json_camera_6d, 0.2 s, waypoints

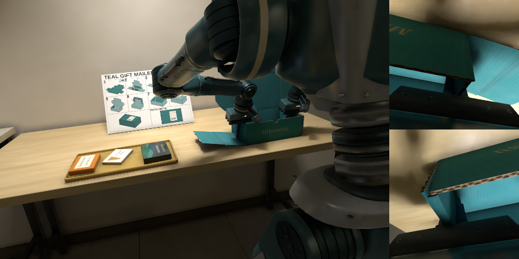R 398 -20 1047, 0 81 59, -97 14 -20, 9. L 177 18 997, -1 77 63, -97 15 -19, 3. Base. Camera 380, -8 -94 -33
{"right": {"position": [0.398, -0.020, 1.047], "rotation": [0.244, 0.574, -0.782, -0.970, 0.144, -0.197], "gripper": 0.009}, "left": {"position": [0.177, 0.018, 0.997], "rotation": [0.244, 0.617, -0.748, -0.970, 0.150, -0.193], "gripper": 0.003}, "base": [0.000, 0.000, 0.000]}

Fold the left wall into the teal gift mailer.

{"right": {"position": [0.400, -0.009, 1.050], "rotation": [0.244, 0.580, -0.777, -0.970, 0.139, -0.201], "gripper": 0.000}, "left": {"position": [0.177, 0.019, 0.998], "rotation": [0.244, 0.619, -0.746, -0.970, 0.151, -0.192], "gripper": 0.018}, "base": [0.000, 0.000, 0.000]}
